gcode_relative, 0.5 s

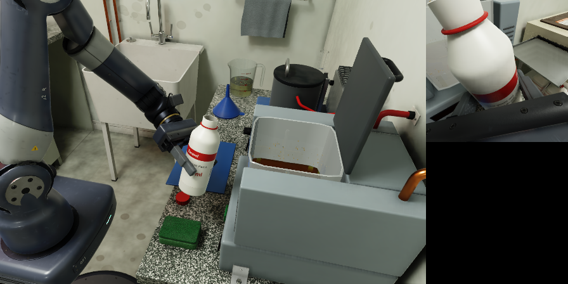R 406 156 191, 74 -54 -40, -47 -84 28, 65. Camera 523 -347 646, -14 79 -60, 98 20 3

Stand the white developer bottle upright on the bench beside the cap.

G91 G1 X11.5 Y27.8 Z-91.1 A11.4 B-8.7 C5.7 S55.1
